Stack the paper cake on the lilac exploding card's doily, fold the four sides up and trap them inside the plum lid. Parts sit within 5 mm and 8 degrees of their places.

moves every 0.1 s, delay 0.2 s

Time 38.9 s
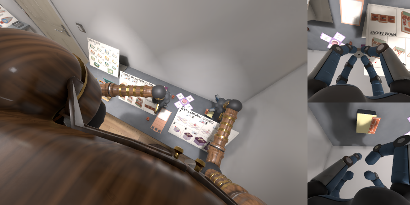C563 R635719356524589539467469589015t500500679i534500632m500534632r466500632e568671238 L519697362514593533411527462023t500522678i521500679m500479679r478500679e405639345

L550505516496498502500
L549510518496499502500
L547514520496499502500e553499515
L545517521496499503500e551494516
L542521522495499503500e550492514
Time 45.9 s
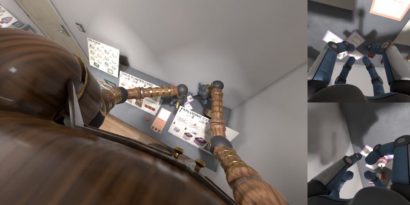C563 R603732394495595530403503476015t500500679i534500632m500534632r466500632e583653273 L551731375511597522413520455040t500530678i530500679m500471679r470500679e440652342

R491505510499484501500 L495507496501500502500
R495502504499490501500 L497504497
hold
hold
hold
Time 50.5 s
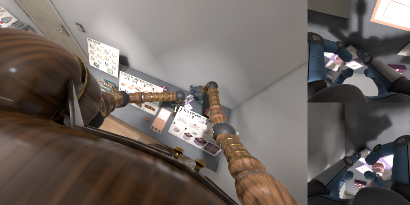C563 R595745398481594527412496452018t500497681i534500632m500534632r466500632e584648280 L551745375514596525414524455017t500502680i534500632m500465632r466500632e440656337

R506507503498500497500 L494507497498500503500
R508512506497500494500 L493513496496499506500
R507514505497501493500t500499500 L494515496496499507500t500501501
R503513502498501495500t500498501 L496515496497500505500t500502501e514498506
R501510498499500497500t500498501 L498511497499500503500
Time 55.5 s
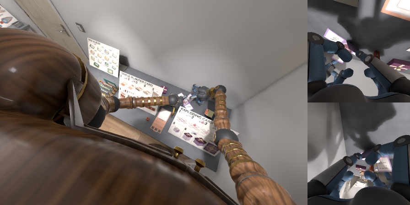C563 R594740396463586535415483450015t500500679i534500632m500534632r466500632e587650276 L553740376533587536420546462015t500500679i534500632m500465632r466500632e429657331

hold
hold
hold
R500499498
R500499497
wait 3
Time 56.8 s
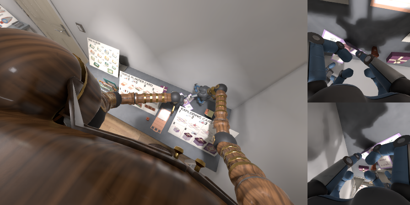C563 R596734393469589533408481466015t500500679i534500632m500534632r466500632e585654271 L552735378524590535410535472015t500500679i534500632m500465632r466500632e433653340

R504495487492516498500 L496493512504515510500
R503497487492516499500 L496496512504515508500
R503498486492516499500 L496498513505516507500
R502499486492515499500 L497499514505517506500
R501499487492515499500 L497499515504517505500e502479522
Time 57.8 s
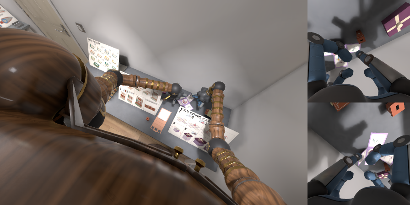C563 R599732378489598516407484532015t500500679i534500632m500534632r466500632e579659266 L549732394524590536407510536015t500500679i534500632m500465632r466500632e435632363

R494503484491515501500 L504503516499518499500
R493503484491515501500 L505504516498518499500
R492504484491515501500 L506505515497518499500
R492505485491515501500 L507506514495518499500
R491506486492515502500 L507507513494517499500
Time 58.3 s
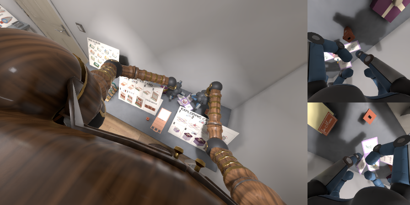C563 R596734369490600502421491560015t500500679i534500632m500534632r466500632e577659266 L552735403535591524425512565015t500500679i534500632m500465632r466500632e437621372

R491507489493513502500 L509507512494514498500e528482512
R492508491493511502500 L508507509494512499500e528490507
R493508493493511502500 L508506508495512499500e525501500
R492508493493511502500 L508508507494512500500
R492509493493510502500 L509509507493511500500
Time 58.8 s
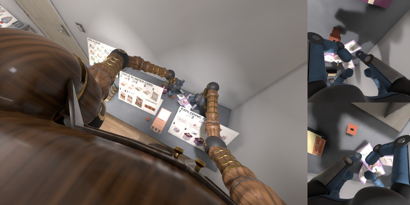C563 R591739364486599491438499579015t500500679i534500632m500534632r466500632e575658269 L557740410541591504445521581015t500500679i534500632m500465632r466500632e449613377

R492511495493510503500 L508509505493510500500e530529482
R494512497494508502500 L506510503493509500500e535528481
R496513497495506502500 L505512502493507501500
R496514497496505502500 L504513501494506500500
R498515497498503501500 L503514500497503500500
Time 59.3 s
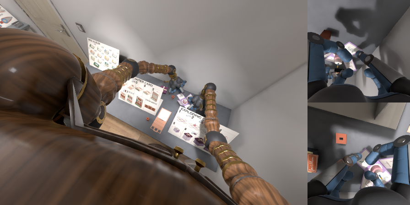C563 R587746362480596482452507588015t500500679i534500632m500534632r466500632e576654275 L561746413539590483461533586015t500500679i534500632m500465632r466499632e465624368

R499514499 L501515499
R499508503500500500500 L501508496499499502500r499502501
R498501505 L502501493r498503501
R496501505 L503499492t500502501
R497500503 L502498493
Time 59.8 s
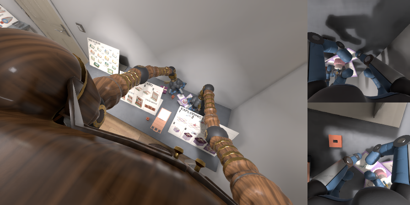C563 R586751363479596480455509589015t500500679i534500632m500534632r466500632e576650281 L562752412540589480463536586013t500498678i534500632m500465632r466500632e475628364

R498497501 L501495495t500503501r500499500
R498494500t500502499 L501492496
R499488499503500502500t500503498 L501487496499500499500t500501500
R500483499506501503500t500504498 L500483495498501498500
R499482500508501504500 L500481494497501498500
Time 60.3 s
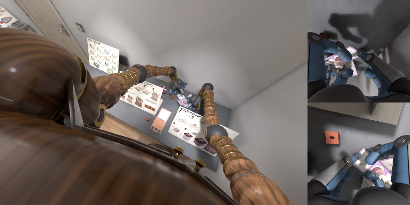C563 R585749364478596481455507589018t500497680i534500632m500534632r466500632e575651279 L562749410539589479463537585018t500503680i534500632m500465632r465500632e471627365

R499485500508501504500t500505497 L501484494497500498500
R501494497503501502500t500505497 L500493499t500497499
R503504494498500499500 L498503504500500501500
R504511492494499497500 L496510507502500502500t500497499
R504514492493499497500t500499501 L496514507503500502500
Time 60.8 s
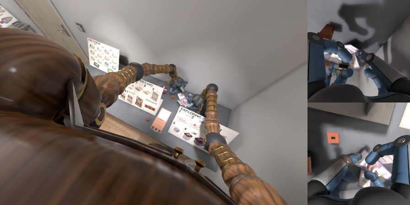C563 R586744364475596489456499590013t500502677i534500632m500534632r466500632e575655273 L563745411541588476464540584016t500501679i534500632m500465632r465500632e469626367

R502515494495499497500t500498501 L497515505503500502500t500499500
R501514496497499498500t500498501 L498512503
L498506501r499503500
R501501499 L499500500499498502500t500498498
hold
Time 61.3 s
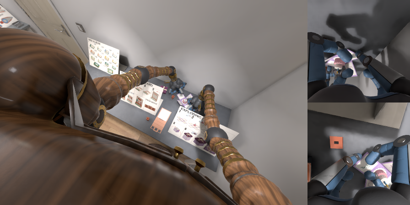C563 R587751362479596480455509589014t500500678i534500632m500534632r466500632e576651280 L562752413540589480465535587013t500497678i534500632m500465632r467498632e476629363

Lt500501500r498504500
L498498500t500504502
R500502500 L498499500t500505502r498504501
Rt500499501 L497500501498498502500t500506503
R500503500 Lr497504501
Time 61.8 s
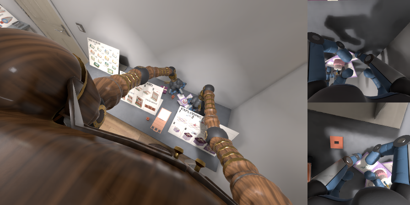C563 R587751362479596480455509589015t500500678i534500632m500534632r466500632e577651280 L562752413540590481465535587012t500497677i534500632m500465632r467499631e476629363

Lt500504503
Lt500505503
Lt500507504r497504501
R500503500 L498499500t500508505
R498501503500499500500 L499499497t500509505
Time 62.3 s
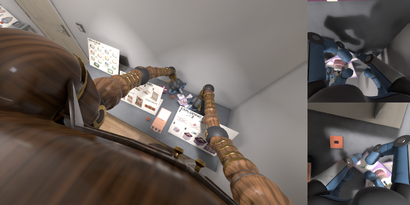C563 R587751363479596480455509589015t500500679i534500632m500534632r466500632e577650281 L562752414540590481465534587011t500496676i534500632m500465632r467500632e476629364

R497501506 L500499494t500510505
R497501505 L501500493t500509504r496503502e508497500
R497500503 L501499494t500509505r496501502
R497497501t500501499 L501496495t500510505
R499493499502500500500 L501492495498499500500r497500501
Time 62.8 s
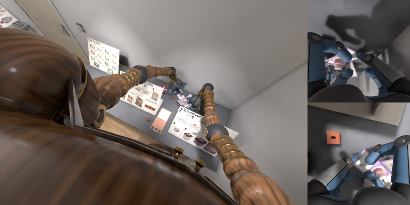C563 R586751364479596479454509588016t500499680i534500632m500534632r466500632e577648283 L562752412539590480463535586014t500498678i534500632m500465632r466502632e474628364

R500488498504501502500t500502499 L500488496498499499500t500510504r498499500
R500485498506501504500 L500485496497500499500t500505502
R499484499509501505500 L501482495496501498500t500496498r500499500
R499484501510502506500 L502482493495501496500t500492497
R498485503510502507500 L502484492495500496500t500493497r502499499
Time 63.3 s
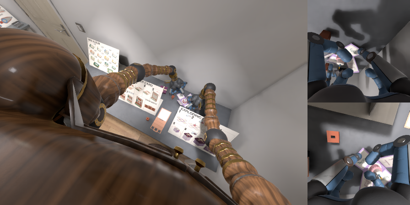C563 R585745365475596488455499589015t500500679i534500632m500534632r466500632e575655274 L562746410541588476464539584022t500507682i534500632m500465632r463501633e469626366

R498486504511502507500 L503486491495500497500
R498487505511502506500 L504486490496501496500r502499499
R497488506510502506500 L504487488496501496500
R496490508510502507500 L505489486495501496500
R495492509511502507500 L505491486495500497500
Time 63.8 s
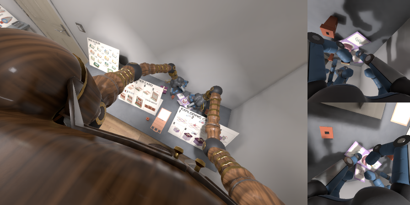C563 R583737369463593508460476588015t500500679i534500632m500534632r466500632e574660264 L565738405547583469468549581015t500500679i534500632m500465632r465500632e464627367

R494494510511502506500 L506494485496500497500e505501498
R494496511510502506500 L507495484496501497500
R494498511509501506500 L506497485496501497500
R495502509507501505500 L505501487497500497500
R497510505 L503509490
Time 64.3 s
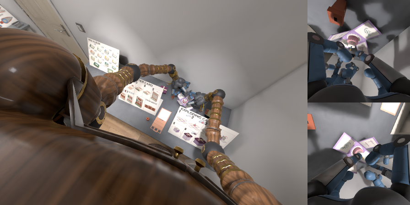C563 R580735376453585526466456583015t500500679i534500632m500534632r466500632e573662261 L568736398551577462472557577015t500500679i534500632m500465632r466500632e463628366

R499514502 L501513493
R499511503 L501511493
R498506503 L502505493
R498502502 L502501494
R499500500 L500500496
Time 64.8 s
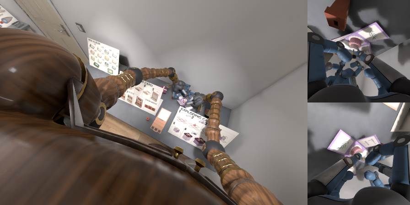C563 R578740379451583528468453582015t500500679i534500632m500534632r466500632e573661263 L570741394552575461472559576015t500500679i534500632m500465632r466500632e466632363

L499500498500500500500
R500500498 L499499500
R503500494 L497499504
R505500489499500499500 L495499508
R506500486495499497500 L493499511502500502500
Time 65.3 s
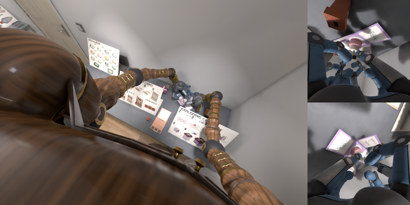C563 R579741379452583529468453582015t500500679i534500632m500534632r466500632e573661263 L569742395552575461472559576015t500500679i534500632m500465632r466500632e467632362

R506500485492498495500 L493499512505500504500
R508499484490498493500 L492499514505499504500
R508499483488498493500 L491498515505499504500
R507496484488498493500 L491495514505500504500e502490508
R507492487490498494500 L492491512506499504500e495487511
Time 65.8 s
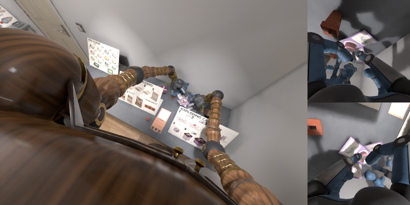C563 R583741370460590514462469587015t500500679i534500632m500534632r466500632e574661263 L565742403548581466469552579015t500500679i534500632m500465632r466500632e467629365

R506488493494499496500 L492485507507495506500e480485514
R506486499498500497500 L491482500507492508500e472481516
R509486502500500497500 L487483496508491508500e473477517
R514484504 L484485496508490508500e478474517
R520485506500500497500 L483488497509489508500e484472516
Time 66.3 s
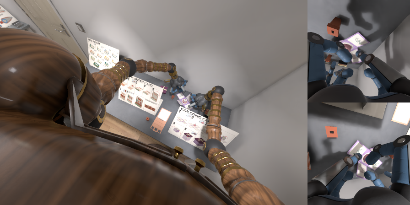C563 R587735367467594506458480589015t500500679i534500632m500534632r466500632e575660265 L560735407541590482455537581015t500500679i534500632m500465632r466500632e453619373

R523486507500500496500 L483490497509489507500e490472514
R524486508501500497500 L483491497509489507500
R523488506501500497500 L482492497509489507500
R522490506501500496500 L483493496509488506500
R520491506500500496500 L484494496510488505500
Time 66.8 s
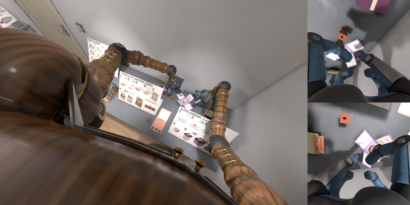C563 R599728372472596506457482589015t500500679i534500632m500534632r466500632e580656270 L550731407530595506435516574015t500500679i534500632m500465632r466500632e445603381

R518492505500500496500 L486496496511489505500
R515493504501500496500 L489496498510490505500
R509496502 L495497499506493503500
hold
hold
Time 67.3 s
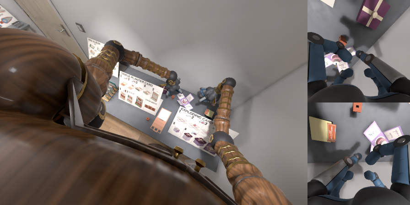C563 R608725375478597507456484589015t500500679i534500632m500534632r466500632e583653273 L543729407519595526421499562015t500500679i534500632m500465632r466500632e443603381

R500499498
hold
hold
L500499498
hold
L500499498
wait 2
R489505492496500501500 L506502502497507499500
R477511485493500502500 L513506505493514498500
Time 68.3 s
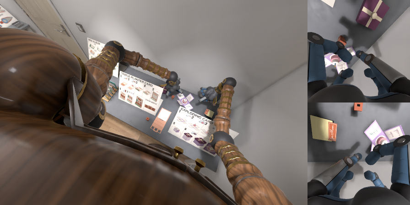C563 R608725375478597507456484589015t500500679i534500632m500534632r466500632e583653273 L543729407519595527421498562015t500500679i534500632m500465632r466500632e443603381

R471516482493499502500 L518508509492515497500
R471517481493499501500 L521508510492514496500
R475518482494499501500 L520509509493514495500
R478517485495499502500 L519511508494513495500
R481517486495500502500 L517514507494513495500
